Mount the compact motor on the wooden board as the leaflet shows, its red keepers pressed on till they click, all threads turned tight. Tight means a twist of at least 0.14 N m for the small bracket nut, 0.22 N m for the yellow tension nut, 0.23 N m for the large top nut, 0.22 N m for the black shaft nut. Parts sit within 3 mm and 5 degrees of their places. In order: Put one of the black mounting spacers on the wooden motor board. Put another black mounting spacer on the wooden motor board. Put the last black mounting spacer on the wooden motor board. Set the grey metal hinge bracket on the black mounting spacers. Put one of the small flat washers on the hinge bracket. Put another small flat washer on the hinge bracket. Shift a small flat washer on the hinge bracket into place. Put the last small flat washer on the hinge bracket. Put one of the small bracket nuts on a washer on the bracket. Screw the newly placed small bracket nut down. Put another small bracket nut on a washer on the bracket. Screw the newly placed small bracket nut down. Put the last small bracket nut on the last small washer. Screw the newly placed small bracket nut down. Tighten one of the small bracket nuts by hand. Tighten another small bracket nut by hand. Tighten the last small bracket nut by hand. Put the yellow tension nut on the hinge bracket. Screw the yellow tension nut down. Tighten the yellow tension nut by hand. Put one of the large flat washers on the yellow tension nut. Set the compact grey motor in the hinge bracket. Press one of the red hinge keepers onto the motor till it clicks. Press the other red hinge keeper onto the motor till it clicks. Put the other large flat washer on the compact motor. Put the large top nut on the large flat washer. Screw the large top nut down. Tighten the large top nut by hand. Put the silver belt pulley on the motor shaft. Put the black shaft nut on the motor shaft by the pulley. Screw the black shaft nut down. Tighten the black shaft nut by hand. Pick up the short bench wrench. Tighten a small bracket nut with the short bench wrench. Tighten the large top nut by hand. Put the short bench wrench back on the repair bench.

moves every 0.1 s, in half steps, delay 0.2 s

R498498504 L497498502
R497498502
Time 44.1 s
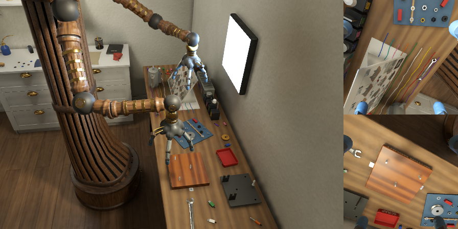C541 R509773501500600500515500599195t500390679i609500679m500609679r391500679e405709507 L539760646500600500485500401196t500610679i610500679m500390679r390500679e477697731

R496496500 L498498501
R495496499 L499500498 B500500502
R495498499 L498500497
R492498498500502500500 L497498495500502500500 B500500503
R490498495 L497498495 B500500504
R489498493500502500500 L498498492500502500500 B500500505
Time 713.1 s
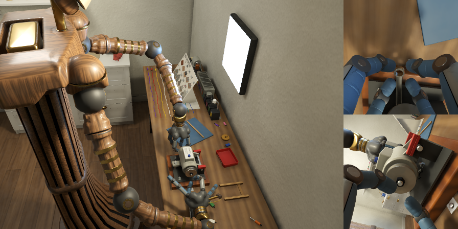C541 R540817481485499599459591494025t500478663i646500657m500523663r354500658e461763414 L522825550502600493546505589032t500526679i525500679m500474679r475500679e478703634

L497512495
L499512498
L498510501
L497504502
hold
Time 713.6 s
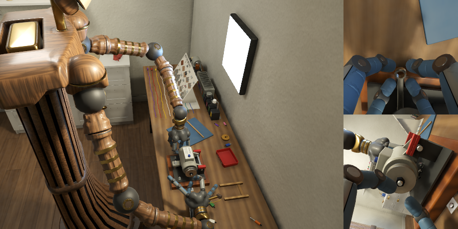C541 R540817481485499599459591494025t500478663i646500657m500523663r354500658e461763414 L522829548501600495547504588032t500526679i525500679m500474679r475500679e479704631

hold
Lt500498500i498500500m500503500r502500500
Lt500495500i496500500m500506500r505500500
Lt500495500i496500500
L498500501t500495500i495500500m500506499r505500500
Lt500495500i495500500m500501499r500500499
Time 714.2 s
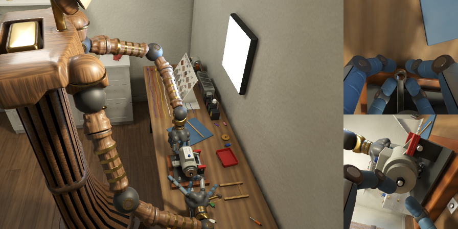C541 R540817481485499599459591494025t500478663i646500657m500523663r354500658e461763414 L522830548501600495547504588025t500522679i523500679m500477679r477500679e479705631

Lt500495500i495500500r499500499
Lt500500499i495500500
Lt500497498i496500498m500507497r505500498
Lt500489494i485499491m500519490r517499492
Lt500481489i475500482m500528483r527499484
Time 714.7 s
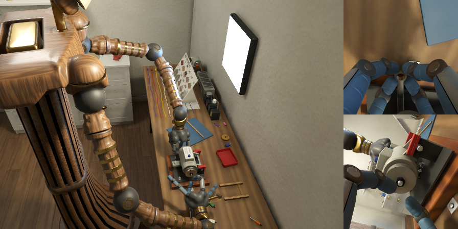C541 R540817481485499599459591494025t500478663i646500657m500523663r354500658e461763414 L522830548501600495547504588020t500518679i517500679m500478679r477501678e479705630

Lt500486492i480500487m499522487r521499488
Li482499489
hold
Lm498521488
hold
hold
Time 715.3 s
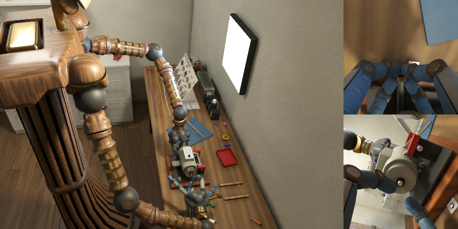C541 R540817481485499599459591494025t500478663i646500657m500523663r354500658e461763414 L522830548502600495547504588014t500515677i514501677m501481678r480501677e479705630

L495496510499500498500
L491496520496500498500
L491498524493500497500
L492498526492500498500
L491498524492500498500
L490498522495498499500i483499489m498522487r521498488
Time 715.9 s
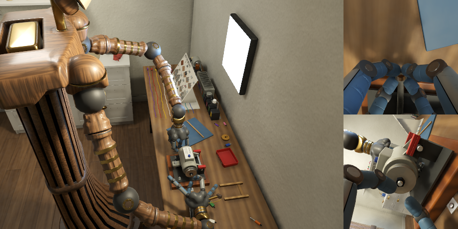C541 R540816481485499599459591494025t500478663i646500657m500523663r354500658e461763414 L521829552503599490547507588014t500515677i514501677m501481678r480501677e475705637

L490498515495492499500
L490498506495484499500e488506514
L490500503496482498500
L493498500497484499500i484499491
L493498497497488499500
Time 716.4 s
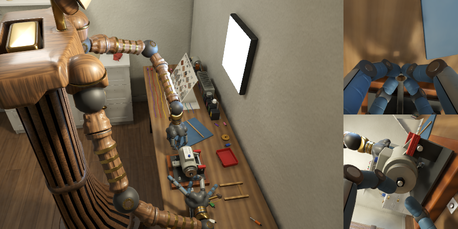C541 R540817481485499599459591494025t500478663i646500657m500523663r354500658e461763414 L520830556506599486538510592014t500515677i514500677m501481678r480501678e471706643

L494498494499492498500
L496500493500494500500
L498498492500496500500
L498498497
hold
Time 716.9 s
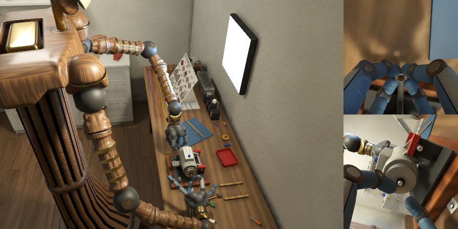C541 R540817481485499599459591494025t500478663i646500657m500523663r354500658e461763414 L519830554507599486531511594014t500515677i514500677m501481678r480501678e470708643

hold
L497498502497500499500
L497498502495500499500
L497498502496500498500
hold
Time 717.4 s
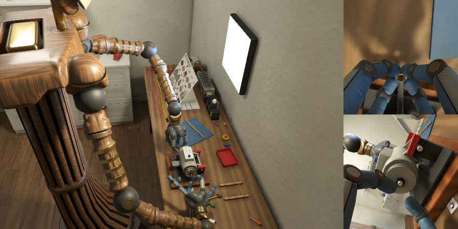C541 R540817481485499599459591494025t500478663i646500657m500523663r354500658e461763414 L519830554508599485531512594014t500515677i514500677m501481678r480501678e469708644

Li485499491m498523486r522498487
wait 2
L500498500
L502500499
L501500497
hold
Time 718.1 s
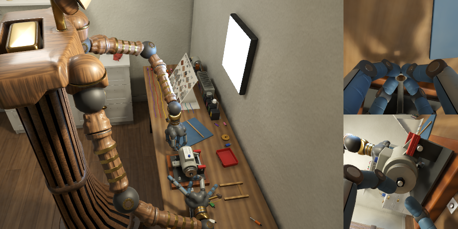C541 R540817481485499599459591494025t500478663i646500657m500523663r354500658e461763414 L519830554508598484531512594014t500515677i514500677m501481678r480500678e469708644

L500498496t500486492i484498491m498524485r523498486
Lt500484490i481498488m498527482r526498483
L501496495t500482489i478498486m497530480r529498481
L503496493t500481488i477498485m497531479r530498480
L502496492
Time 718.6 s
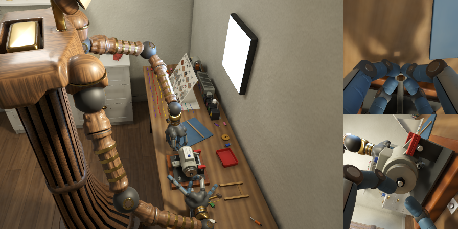C541 R540816481485499599459591494025t500478663i646500657m500523663r354500658e462763414 L519830553508598485531512594014t500515677i515500677m501481678r481501677e469709643

L502496492
L503496489
hold
L503496489
hold
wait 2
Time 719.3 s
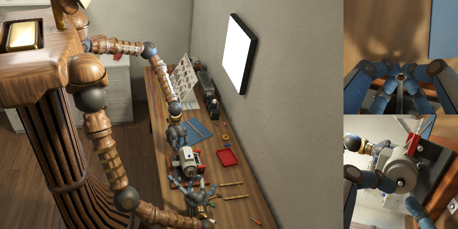C541 R540816482485499599459591494025t500478663i646500657m500523663r354500658e462763414 L520830554508599485531512594014t500515678i515501677m502482678r481501677e470709643

L499496491
L498496492
L497496495
L496496498
L495498499
L494498501
hold
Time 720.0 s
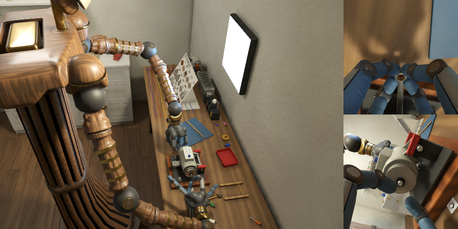C541 R540817481485499599459591494025t500478663i646500657m500523663r354500658e462763414 L520830553508599485531512594014t500515677i515501677m501482678r481501677e469709643

L498498504t501483490i481497489m496528482r527497483
Lt501487492i487497493m496522486r521497487
Lt501487492
Lt501487492m496524485
Lt501488493
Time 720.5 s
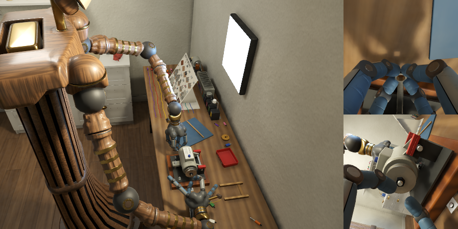C541 R540817481485499599459591494025t500478663i646500657m500523663r354500658e461763414 L519830554508598484531512594014t500514677i515500677m501481678r481500678e469709644

Lt501488493
Lt501488493
Lt501488493
Lt501488493
Lt501488493
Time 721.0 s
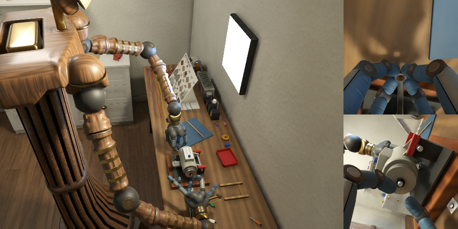C541 R540817481485499599459591494025t500478663i646500657m500523663r354500658e461763414 L519830554508598484531512594014t500514677i515500677m501481678r481500678e469709644

Lt501488493
Lt501488493r522498486
Lt501488493
Lt501488493i487498493m497525484
Lt501488493
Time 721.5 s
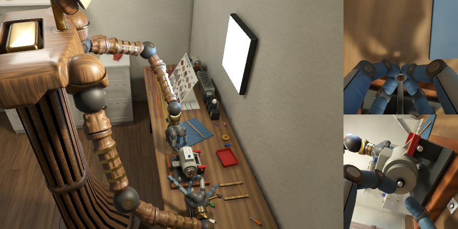C541 R540817481485499599459591494025t500478663i646500657m500523663r354500658e461763414 L519830554508598484531512594014t500514677i515500677m501481678r481500678e469709644

Lt502488493
Lt502488493
L498496501t502488493
Lt502488493
L498494501t502488493
Lt502488493
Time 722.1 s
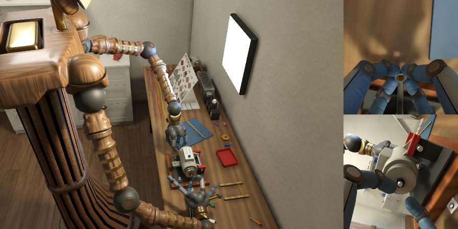C541 R540817481485499599459591494025t500478663i646500657m500523663r354500658e461763414 L519830554508598484531512594014t500514677i515500677m501481678r481500678e469709644

L498496501t502488493
Lt502488493
Lt502488493i488498493
Lt502488493r523498486
Lt502488493
Lt502488493
L499498498t502488493
Lt502488493
L500498496t502488493m497526483
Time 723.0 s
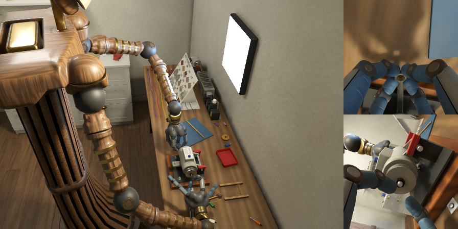C541 R540817481485499599459591494025t500478663i646500657m500523663r354500658e461763414 L520829554508598484531512594014t500514677i515500677m501481678r481500678e469708644

Lt502488493
Lt502488493
Lt502488493
Lt502488493
Lt502488493
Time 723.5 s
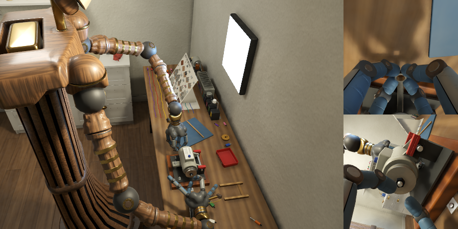C541 R540817481485499599459591494025t500478663i646500657m500523663r354500658e461763414 L520829553508598484531512594014t500514677i515500677m501481678r481500678e469709643

L498498501t502488493
L499498498t502488493
L501498497t502489493r523497485
L501498497t502489493e506496494
Lt502489493
Lt502488493
Lt502488493
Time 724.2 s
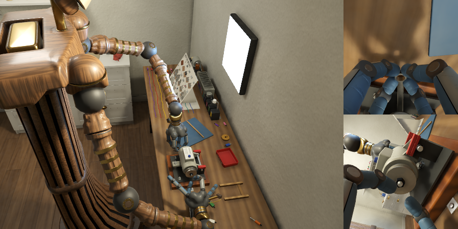C541 R540817481485499599459591494025t500478663i646500657m500523663r354500658e461763414 L521829552508598484531512594014t500514677i515500677m501481678r481500678e470708643

Lt502489494r523497486
Lt502489494
L500498500t502489494
Lt502488494
L501496497t502488493
Lt502486491i484498491m496529480r525497483
L501498495t503484490i481498489m496531478r528497481
Lt503482489i478498487m496534476r531497479
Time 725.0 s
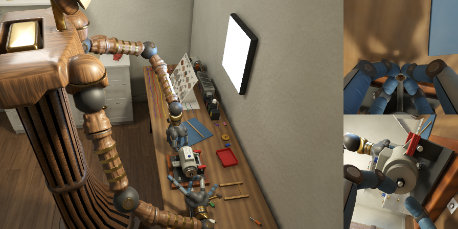C541 R540816481485499599459591494025t500478663i646500657m500523663r354500658e462763414 L521829552508598485531512594014t500515677i515500678m501481678r481500677e470708642

Lt503482489m496534476
Lt503482489i479497487m496533476
Lt503482489
L499496498t503482489
L497496499t503482489r530498479
L500498500t503482489
L504498502497504499500t503482489
L508498505497508499500t503482489
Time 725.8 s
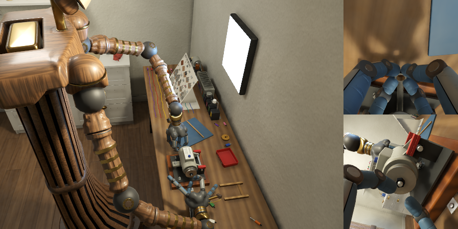C541 R540817481485499599459591494025t500478663i646500657m500523663r354500658e462763414 L521829552508598485531512594014t500514677i515500677m501481678r481500677e471708642

L513496506499510498500t503482489
L516496507499512498500t503483489
L518498506499514498500t503483489
L518498506499514498500t503483489
L518496506499514498500t503483489
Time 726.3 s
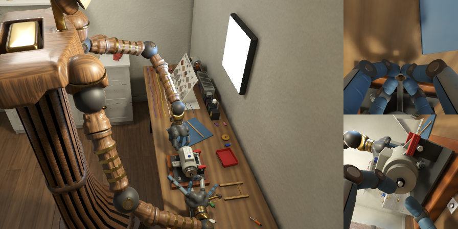C541 R540817481485499599459591494025t500478663i646500657m500523663r354500658e462763414 L524829554507598483540513591014t500514677i515500677m501481678r481500677e471707642

L518496506499514498500t503483489
L519498505499514498500t503483489e512492488
L519498505500514500500t503483489
L519498505500514500500t503483489
L519496505499514498500t503483489m496534475
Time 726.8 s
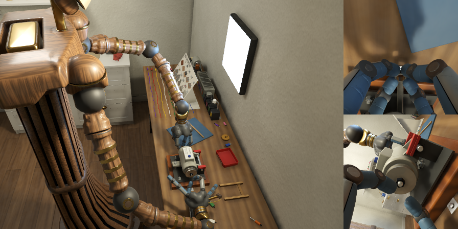C541 R540816481485499599459591494025t500478663i646500657m500523663r354500658e461763414 L529829556504598483551512585014t500514677i515500677m501481678r481500677e474705639

L519496505497514499500t503483489
L518498503497514499500t503483489
L515498502499512498500t503483489
L510498501499508498500t503483489
Lt503483489
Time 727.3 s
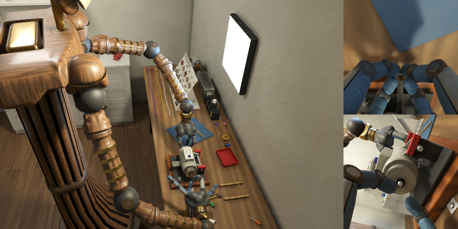C541 R540817481485499599459591494025t500478663i646500657m500523663r354500658e461763414 L534829557502598482561513578014t500514677i515500677m501481678r481500677e475705637

Lt503483489
Lt503483489
Lt503483489
L503496501500502500500t503483489
L508496502500506500500t503483489
L513498502499510498500t504483490
L513498502499510498500t504483490
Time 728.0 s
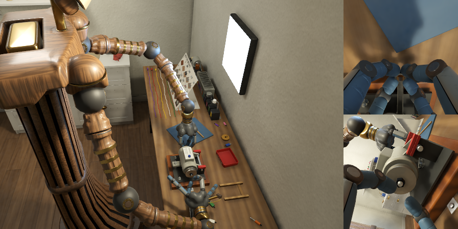C541 R540816481485499599459591494025t500478663i646500657m500523663r354500658e461763414 L535829557501598482563513576014t500514677i515500677m501481678r481500677e476705637

L513498502499510498500t504483490
L512498500499510498500t504483489
L512498500500508500500t504483489
L512496500500508500500t504483489
L510498501499508498500t504483490e507500489
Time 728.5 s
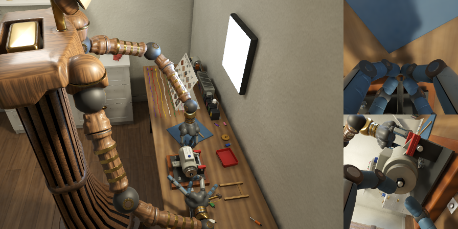C541 R540817481485499599459591494025t500478663i646500657m500523663r354500658e461763414 L538829557500598482570513570014t500514677i515500677m501481678r481500677e477706634

Lt504483490
Lt504483490
L500496500t504483489
Lt504483489
L503498501498502501500t504483489r529498480
L507498500498506501500t504483489m496535474
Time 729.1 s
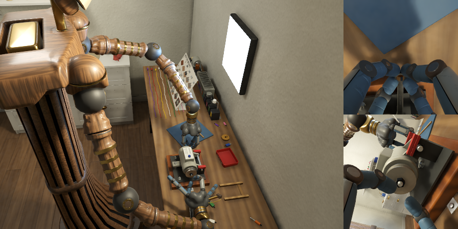C541 R540816481485499599459591494025t500478663i646500657m500523663r354500658e461763414 L540829557500598482573512568014t500514677i515500677m501481678r481500677e478705633

L512498500499510498500t504484489
L513498499499510498500t504484490
L513496499500508500500t504484490
L513496499500508500500t504484490i479497488
L513498499499510498500t504484490
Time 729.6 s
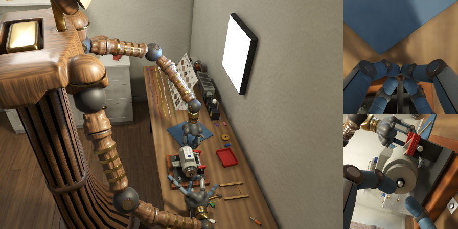C541 R540817481485499599459591494025t500478663i646500657m500523663r354500658e461763414 L543829557498598482577513563014t500514677i515500677m501481678r481500677e479706631

L513498499499510498500t504484490
L511498498499508498500t504484490
L509498499499508498500t504484490i479497487
L509496499499506498500t504484490
L506496499500504500500t504484490
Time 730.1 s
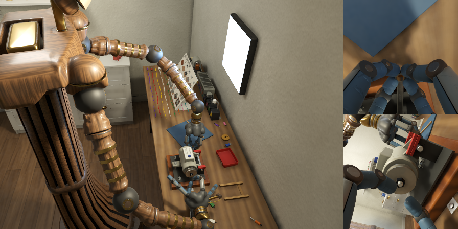C541 R540817481485499599459591494025t500478663i646500657m500523663r354500658e461763414 L546829557497598482581513557014t500514677i515500678m501481678r481500677e479707628

L504496500t504484490
Lt504484490
Lt504484490
L500498500t504484490
Lt504484490
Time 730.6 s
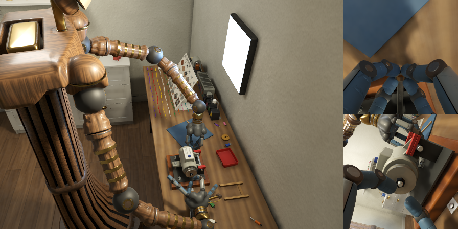C541 R540817481485499599459591494025t500478663i646500657m500523663r354500658e461763414 L547829556496598483583513554014t500514677i515500678m501481678r481500677e480708627

Lt504484490
L496496500499498498500t504484490
L494496501499496498500t504484490
L492498502497494499500t504484490
L492498502t504484490
Lt504484490
L497498499500500500500t504484490
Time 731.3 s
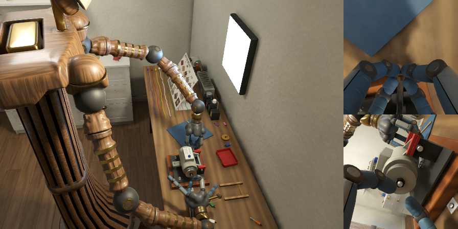C541 R540817481485499599459591494025t500478663i646500657m500523663r354500658e461763414 L546829557497598482581513557014t500514677i515500678m501481678r481500677e479708629

Lt503489493i485498491m497529480r523498485
Lt503489494m497528481
Lt503486492i482498489m497531478r526498483
Lt503484490i479497487m497535474r529498480
L498496504t503483489i478497486m497536473r530498479e502496496
L496496509t503483489m497535474
L497498514t503485491i481497489m497532477r527498482
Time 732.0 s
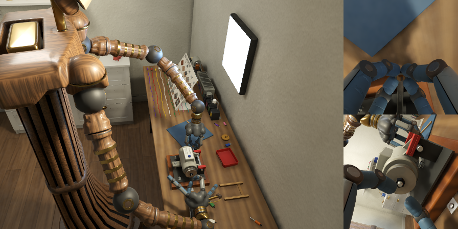C541 R540817481485499599459591494025t500478663i646500657m500523663r354500658e461763414 L546829557497598482581513557014t500515677i515500677m501481678r481500677e479707629

L496500516t503484490i479498487m497535474r530498479
L498498520t503484490
L497498518t503486492i482498490m497532477r527498482
L496498512t503490494i487498493m497527482r522497486
L495498510t503489493i486497492m497528481r524497485
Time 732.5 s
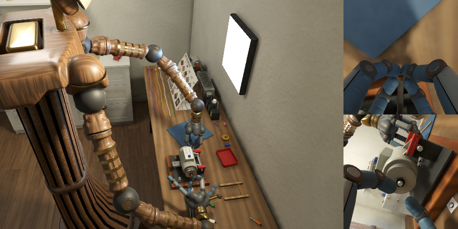C541 R540817481485499599459591494025t500478663i646500657m500523663r354500658e461763414 L546829559497598482581513557013t500514677i514500677m500481678r481500677e479707630

L495496508t503486492i483497490m497532478r526497483
Lt503484490i480497487m497534475r529497480
Lt503483489i478497486m497535473r530497479
Lt503483489m497534474
Lt503483490
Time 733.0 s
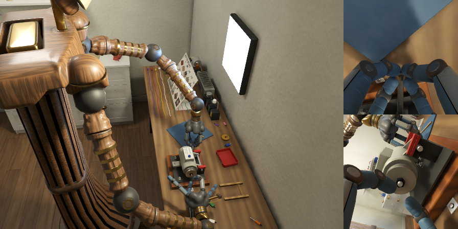C541 R540817481485499599459591494025t500478663i646500657m500523663r354500658e461763414 L545829561497598482581513557014t500515677i514500677m500482678r481500677e478707632

R490494499 L495498510500498500500t503483490i479497487m497534475
R478490495 L491498524500496500500t503483490
R467488492 L487496536499494498500t503483489
R462486491 L482496544499492498500t503483489e485494530
R461484489 L482496548498492501500t503483489
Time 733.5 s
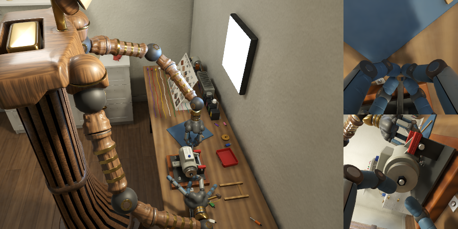C541 R538816480485499599459591494025t500478663i646500657m500523663r354500658e456764412 L545829565497598482580513559014t500515677i514500677m500482677r481500677e476706636

R461484489 L484496547498492501500t503483490
R463486490 L483498545500492500500t503483490
R466488490 L481496546500492500500t503483489
R475490494e486498492 L473492537500490500500t503483489e481488530
R487494498 L460486522500484500500t503483489
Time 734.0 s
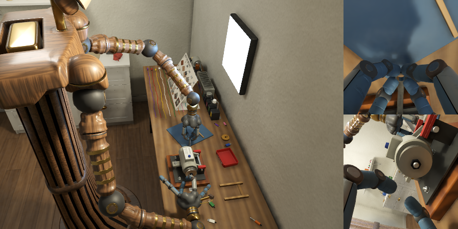C541 R528812477485500599459591494025t500478663i646500657m500522663r354500658e443766411 L540829577499598482575513565013t500515677i514500677m500482677r481500677e469705646

L446482507500480500500t503483489
L432478499499476503500t503483489
L427476495498474501500t503483489e472478538
L427474495500474500500t503483489
L426476493500474500500t503483489
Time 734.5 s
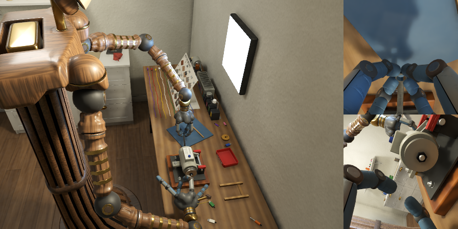C541 R526812477485499599458591494025t500478663i646500657m500523663r354500658e443765410 L527824581502598482562513577013t500515677i514500677m501482677r481500677e462698657

L427478488498474501500t503483489r531498479
L428484481499474503500t503483489
L429488471499474503500t503483489e479512515
L428492459498472501500t503483489e481526507
L429496452498472501500t503483489e480538502
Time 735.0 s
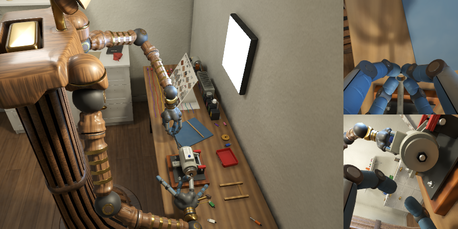C541 R526811477485499599459591494025t500478663i646500657m500522663r354500658e443766410 L508819577507598483541512590013t500515677i514500677m500482677r481500677e453698665

L428496450500472500500t503483489m498534475
L427498449500472500500t503483489
L426498447500472500500t503483489
L426498447500472500500t504483489
L430498446500470500500t504483489m497534475
